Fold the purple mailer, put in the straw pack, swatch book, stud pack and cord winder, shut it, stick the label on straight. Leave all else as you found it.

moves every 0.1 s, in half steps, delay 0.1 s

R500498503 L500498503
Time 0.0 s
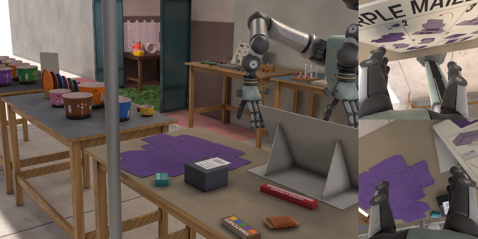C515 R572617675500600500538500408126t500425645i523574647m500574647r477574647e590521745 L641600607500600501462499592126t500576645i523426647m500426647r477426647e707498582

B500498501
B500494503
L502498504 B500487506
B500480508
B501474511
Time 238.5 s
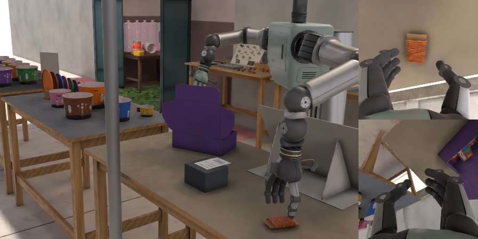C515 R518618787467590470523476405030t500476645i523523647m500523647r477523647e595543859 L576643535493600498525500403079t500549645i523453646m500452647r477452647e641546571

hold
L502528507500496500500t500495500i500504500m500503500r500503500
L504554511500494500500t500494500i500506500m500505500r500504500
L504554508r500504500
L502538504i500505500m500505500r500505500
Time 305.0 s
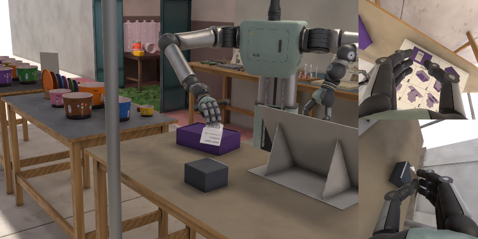C515 R535612653517531406491406467000t500493644i523506646m500507647r477504645e487548774 L637618673460589480581524447022t500521645i523481646m500481646r477481646e736540709

B495498492
B486495478
B475492462
B466490450
B459488440
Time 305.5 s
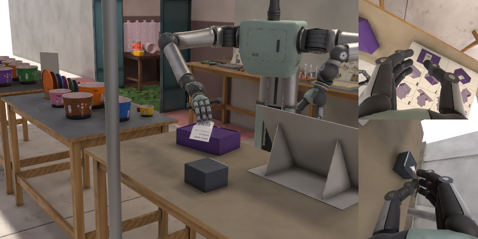C515 R524613668509532406488406467000t500493644i523506646m500507647r477504645e486547789 L628618680458589483576525440022t500521645i523481646m500481646r477481646e731540708

B455487433
B453486429
B454487430
B457488434
B462489442
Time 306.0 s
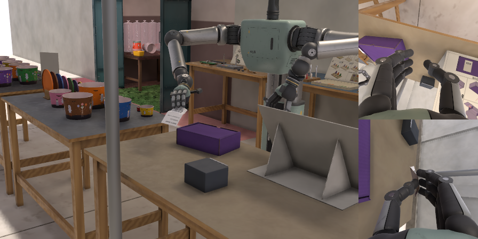C515 R499612722485531406480406472000t500493644i523506646m500507647r477504645e493548847 L602618708456589494559524423022t500521645i523481646m500481646r477481646e710540709

B471491456
B480493468
B490497484
hold
hold
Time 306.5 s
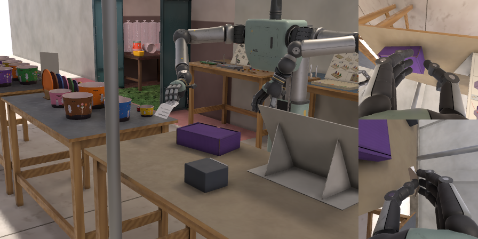C515 R492612751474531409477406475000t500493644i523506646m500507647r477504645e503548880 L593618724455589499549524416022t500521645i523481646m500481646r477481646e697540711

hold
hold
hold
hold
hold
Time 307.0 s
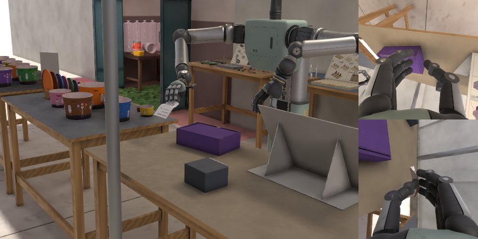C515 R493612750473531409477406475000t500493644i523506646m500507647r477504645e503548880 L593618723455589499549524416022t500521645i523481646m500481646r477481646e698540711

hold
hold
R530500490 L473502479490520493500
R559500480 L443504456484540485500
R572502472e504510462 L426506443482550481500
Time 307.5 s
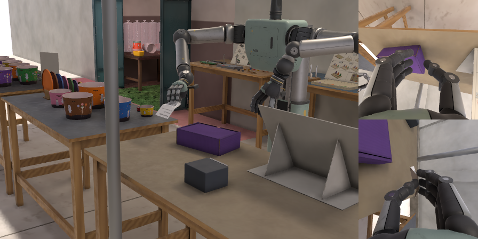C515 R495612749473531409477406475000t500493644i523506646m500507647r477504645e503548879 L591618721457590500545521413022t500521645i523481646m500481646r477481646e695539710

R568500471e505506458 L426504438479550481500
R570494475e505506464 L430498434478548483500
R573490478e506510462 L431494432478548483500
R573492478e509510456 L431494432481548483500
R571496476e510512457 L431496432479548481500
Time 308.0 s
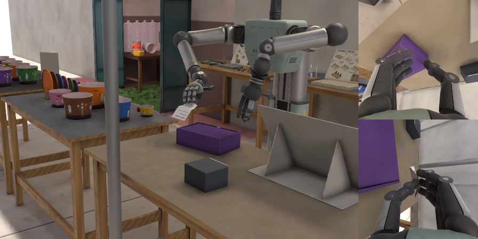C515 R516612741473531409477406474000t500493644i523506646m500507647r477504645e505550869 L570619701475597498498498400022t500521645i523481646m500481646r477481646e663530703

R568502474e513518454 L431502439478548483500
R564508473e515520454 L434510454478548483500
R562516472499500502500e520524445 L436522478479548481500
R556526473 L443532499481546483500
R532518484 L468524508487528490500
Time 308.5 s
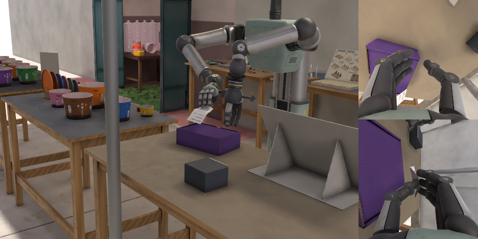C515 R533615733473531409477406474000t500493644i523506646m500507647r477504645e509555856 L552622688489599489453485413022t500521645i523481646m500481646r477481646e632526708

R514504495 L491508505494510498500
hold
hold
hold
hold
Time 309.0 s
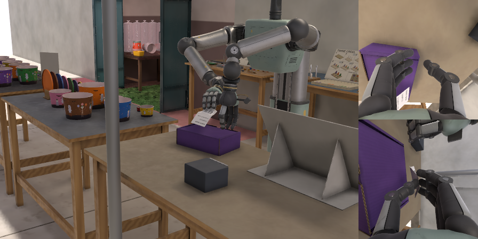C515 R536617731473531409477406475000t500493644i523506646m500507647r477504645e511558852 L550625688490599486445483418022t500521645i523481646m500481646r477481646e625527711

R496498502 L499498504
R496498502
hold
hold
R501512508497502498500 L479498521
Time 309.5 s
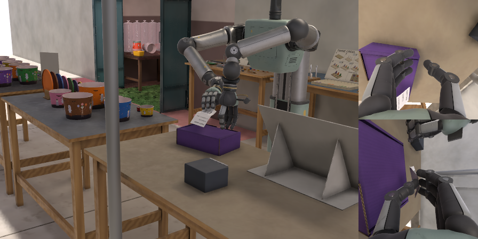C515 R535617731473531409477406475000t500493644i523506646m500507647r477504645e510558853 L549625689490599486445483418022t500521645i523481646m500481646r477481646e625527711

R503526512495504494500 L457502540e450502525
R503530512496504495500 L448504548
R503528510e509516489 L446502547
R505528506501500498500 L449502547
R506526505506500495500 L452502546
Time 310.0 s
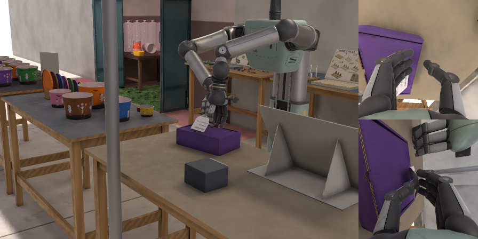C515 R536623733472530409474406477000t500493644i523506646m500507647r477504645e512562852 L537626698491599486445483418022t500521645i523481646m500481646r477481646e615527716

R505526506510500490500 L453504545
R504524508511500489500 L452502546
R502522507513500490500 L452502546
R504518505512500491500 L450502545
R502514504509500492500 L450502545
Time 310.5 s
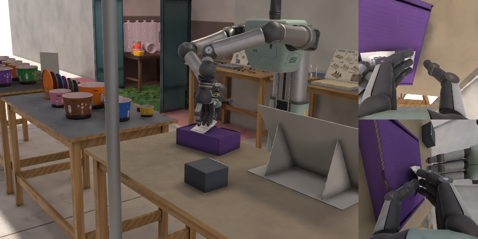C515 R537631734475541412466411468000t500493644i523506646m500507647r477504645e512564854 L524627710491599486445483418022t500521645i523481646m500481646r477481646e602530725

R500508503508500493500 L455502541
R502502501 L474502528
hold
hold
R503498500
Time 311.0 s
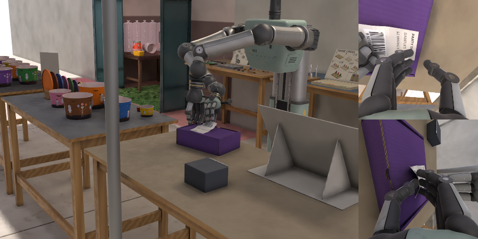C515 R537633734477546414463414464000t500493644i523506646m500507647r477504645e512565855 L515628717491599486445483418022t500521645i523481646m500481646r477481646e593533734

hold
hold
R502498501
R504498501
L504496501
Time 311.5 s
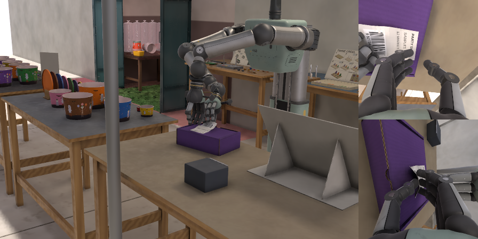C515 R537633734477546414463414464000t500493644i523506646m500507647r477504645e512565854 L516628717490599486445483418022t500521645i523481646m500481646r477481646e593533734

hold
hold
R502498501
R503498500e502496491 L514506498
R505498496 L532516492
R506498495 L534522488
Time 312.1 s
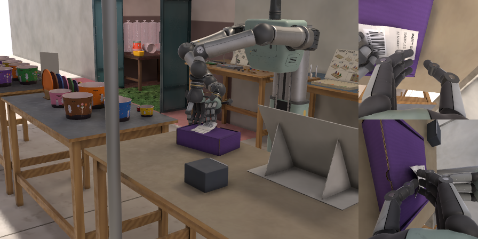C515 R537633734477546414463414464000t500493644i523506646m500507647r477504645e512564854 L517628716491599486445483418022t500521645i523481646m500481646r477481646e594533733

L519522495
R502498501501500498500 L506522502
L502522504
R500500503501500498500 L500518503
R502502501501500498500 L502514501
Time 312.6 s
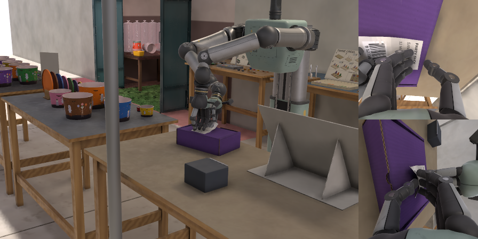C515 R538633733477546414462415464000t500493644i523506646m500507647r477504645e512564853 L521635715491599486445483418022t500521645i523481646m500481646r477481646e597536729

L503514500
L503516500i500499501m500499501r500499501
Li500498501m500498501
Lm500498502
Li500497502m500497502r500498502
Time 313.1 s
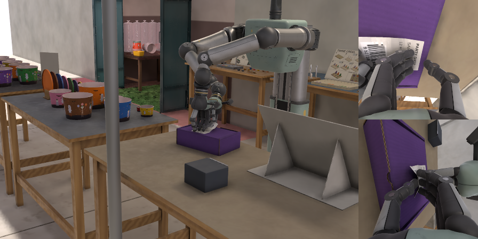C515 R538633733477547415462415463000t500493645i523506646m500507647r477504645e512565853 L521635715490599486445483418020t500521645i523483646m500483646r477482645e596537730

hold
Li500496502m500496502r500497502
Rt500502499m500496498 Lr500497502
Rt500501500m500499500 L502518501
R500498500t500499500i500501500m500501500r500501500 Li500495502m500495502r500496502
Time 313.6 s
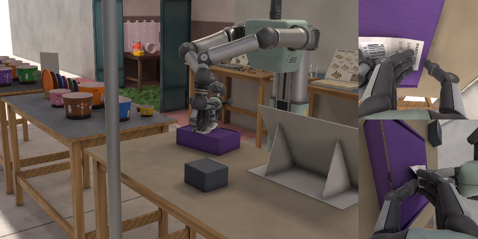C515 R538633733477547415462415463000t500493645i523506646m500507647r477504645e512565853 L521635715490599486445483418020t500521645i523483646m500483646r477482646e596537730

R498498499m500501500
Rt500498500i500502500m500501500r500502500
R500500500t500498500i500502500m500502500r500502500 Li500494502m500494502
R502500501t500494500i500505500m500505500r500506500 Lm500494503r500495503
R505498504t500489500i500508501m500507500r500509501 Li500494503
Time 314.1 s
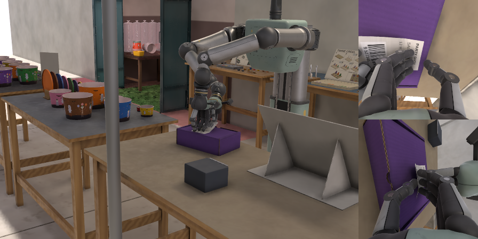C515 R538633733477547415462415463001t500491645i523507646m500509647r477506645e512565853 L521635715490599486445483418020t500521645i523482646m500482646r477482646e596537730

R506498505t500489500r500508501 Li500494503m500494503
R510498507t500491499i500505501 L502520501i500494502m500494502
R514498511r500503501 Li500494502m500494502
R516498515 Lm500494502r500496502
R518498516t500500499
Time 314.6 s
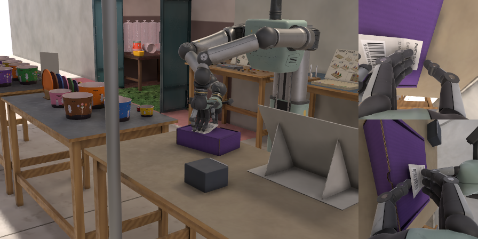C515 R538633734477547415462415464021t500477646i523515647m500516647r477515646e512565854 L520635715491599487445484418022t500521645i523481647m500481647r477480647e596537730

R521498516t500502499
R500500500500500500500t500503499 L502498501500500500500
R498500496t500504498
R497496498t500504499 Li500499500m500499500r500501500
Li500502499m500503499r500503499
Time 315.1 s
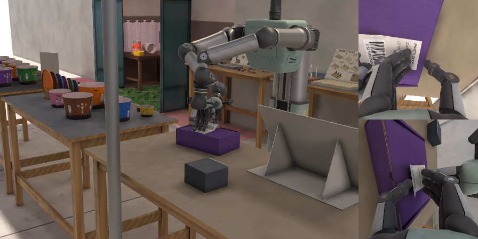C515 R538633734476546415462415464019t500479645i523515647m500516647r477515647e512566854 L520634715491599488445485418026t500521645i523477648m500477648r477477648e596536730

Rt500504499 Li500503499m500504499
Li500503499m500504499r500503499
R503498502501498498500 L502502501i500503499m500503499r500502499
R501500498502498497500t500503500 L503512500497498500500r500502499
R499502494 L501524498496498502500r500501499
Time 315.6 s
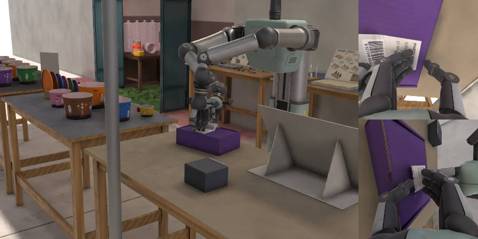C515 R538633734477547415462415464017t500482644i523515647m500516647r477515647e512565854 L520635715491599487445484418022t500521645i523480647m500481647r477481647e596536730

R495506491501498498500 L501524498496498502500i500501500
R491510485 L501524496
R488510486 L499522494i500498502m500497502r500498501
R490510490t500496502 Lr500497502
R495504496t500493503 Li500497502m500496502r500496502
